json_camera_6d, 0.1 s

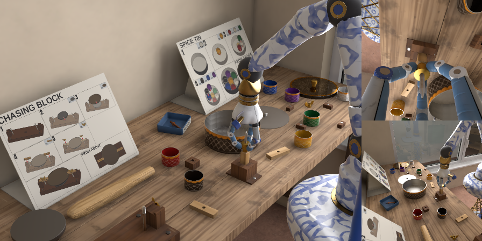R 201 74 1585, 1 87 48, -52 -41 75, 21, tips 0 -18 146, 16 9 146, -16 10 146. Base. Camera 941, -1 -88 -48
{"arm": {"position": [0.201, 0.074, 1.585], "rotation": [-0.851, 0.259, -0.456, -0.525, -0.410, 0.746], "gripper": 0.021, "thumb": [0.000, -0.018, 0.146], "index": [0.016, 0.009, 0.146], "middle": [-0.016, 0.010, 0.146]}, "base": [0.000, 0.000, 0.000]}

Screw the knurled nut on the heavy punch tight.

{"arm": {"position": [0.201, 0.074, 1.585], "rotation": [-1.000, 0.017, -0.023, -0.029, -0.487, 0.873], "gripper": 0.006, "thumb": [0.000, -0.005, 0.140], "index": [0.001, 0.000, 0.138], "middle": [-0.001, -0.001, 0.138]}, "base": [0.000, 0.000, 0.000]}
